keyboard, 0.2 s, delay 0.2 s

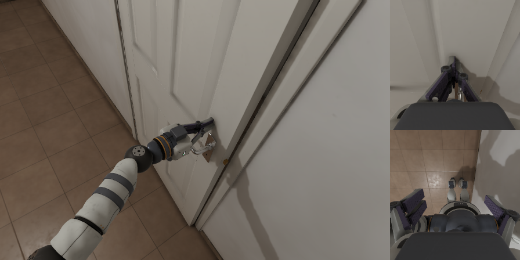R -106 586 -82, 0 100 0, 60 0 -80, 120. L 110 567 398, 80 14 59, 59 0 -80, 0. Camera 1698, 10 83 55, 99 -12 0

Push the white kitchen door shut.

L> d11 w8
